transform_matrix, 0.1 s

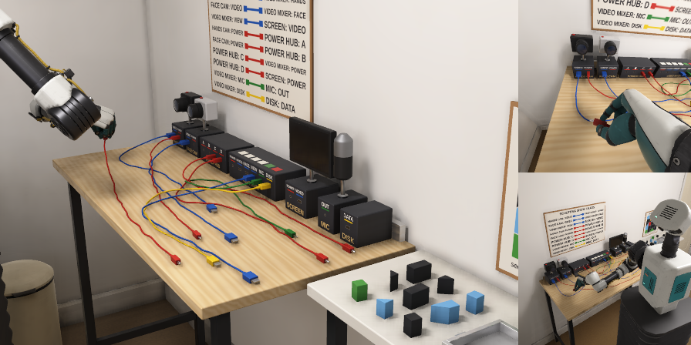R 307 -467 90, 49 -8 -87, -18 -98 -1, 0, tips 15 36 124, 16 58 125, 7 44 65, -10 41 58, -22 41 52. Base. Camera -1719 -431 600, 92 -23 -31, -25 -97 -3
matrix: 0.855 -0.180 0.486 0.307 -0.161 -0.984 -0.082 -0.467 0.493 -0.008 -0.870 0.090; gripper: 0.000; thumb: 0.015 0.036 0.124; index: 0.016 0.058 0.125; middle: 0.007 0.044 0.065; ring: -0.010 0.041 0.058; little: -0.022 0.041 0.052
base: 0.000 0.000 0.000

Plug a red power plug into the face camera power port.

matrix: 0.790 -0.420 0.447 0.314 -0.366 -0.907 -0.207 -0.514 0.492 0.000 -0.870 0.101; thumb: 0.016 0.047 0.120; index: 0.018 0.046 0.121; middle: 0.007 0.044 0.064; ring: -0.010 0.041 0.057; little: -0.021 0.041 0.052
